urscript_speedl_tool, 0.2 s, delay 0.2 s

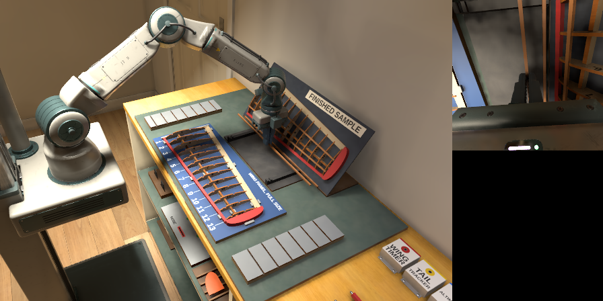R 154 739 997, 0 100 0, 88 0 47, 4. Base. Camera 801, 1 62 79, 100 -2 0

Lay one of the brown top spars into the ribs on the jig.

speedl(in_tool([0.012, -0.261, 0.000, -0.01, 0.01, -0.04]), a=5)
rq_move(255)
set_base([0.000, 0.000, 0.00])
